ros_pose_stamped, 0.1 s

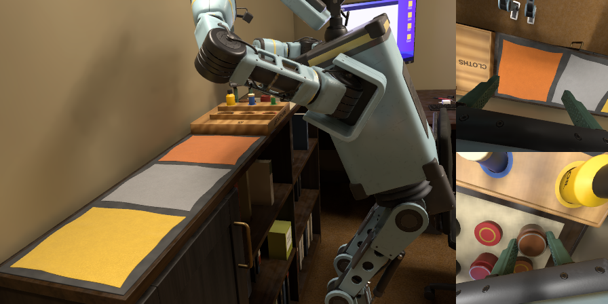R 531 -335 28, -1 0 -100, 86 51 -1, 49. L 384 198 259, 0 0 -100, 0 100 0, 110. Base. Camera -106 1345 429, 38 -86 -33, -92 -37 -10
right_pose: {position: {x: 0.5309, y: -0.3353, z: 0.0276}, orientation: {x: -0.496, y: -0.868, z: 0.002, w: 0.002}}
right_gripper: {position: 0.0494}
left_pose: {position: {x: 0.3844, y: 0.1975, z: 0.2591}, orientation: {x: -0.001, y: -1.000, z: -0.002, w: 0.000}}
left_gripper: {position: 0.1100}
base: {forward: 0.0000, left: 0.0000, turn_left: 0.000}

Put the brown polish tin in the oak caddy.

right_pose: {position: {x: 0.5299, y: -0.3356, z: 0.0356}, orientation: {x: -0.496, y: -0.868, z: 0.002, w: 0.002}}
right_gripper: {position: 0.0449}
base: {forward: 0.0000, left: 0.0001, turn_left: 0.000}
